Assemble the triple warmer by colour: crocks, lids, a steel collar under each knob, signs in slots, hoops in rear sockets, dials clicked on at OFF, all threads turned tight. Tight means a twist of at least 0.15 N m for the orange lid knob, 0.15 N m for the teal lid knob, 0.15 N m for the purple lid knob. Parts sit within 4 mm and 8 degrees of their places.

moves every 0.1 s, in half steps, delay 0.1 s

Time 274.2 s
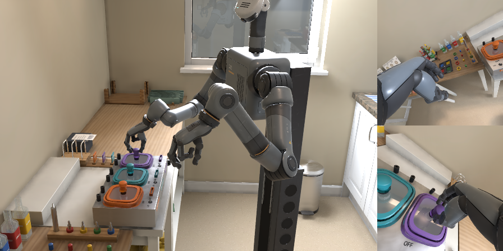C521 R443684657499600498401499486031t517524623i526571625m506571625r487541560e520650734 L501629517501600501596499527036t517480624i526427624m506427624r487460567e578647546

R501498506500390500500t500497500m500502500r500500501e478420592
R500498502500390500500r500499504
R498498498500392500500
R498500500498398500500
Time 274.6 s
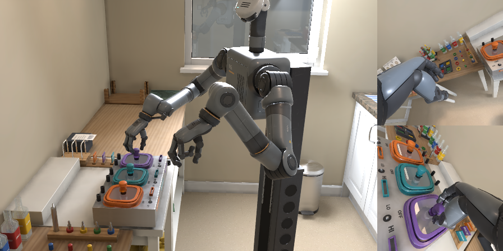C521 R444684658499600499434499425034t517522623i526573625m506572625r487540563e513632750 L501629517501600501596499527036t517480624i526427624m506427624r487460567e578647546

R495500503498402500500r500500502
R495498503500404500500t500499500r500500502
R496498501500402500500r500500502
R498498498498394498500r500500502
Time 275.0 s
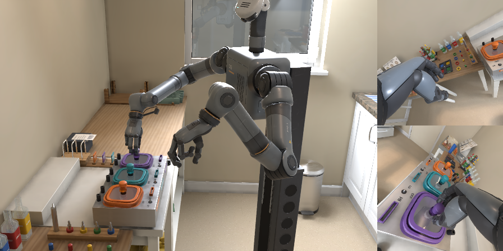C521 R443684659498600500500500400035t517521623i526573625m506572625r487540565e501620747 L501629517501600501596499527036t517480624i526427624m506427624r487460567e578647546

R501498496498390498500i500499500
R499498496500388498500
R498498498500388498500t500504500i499494500m500495500
R501496496500388498500
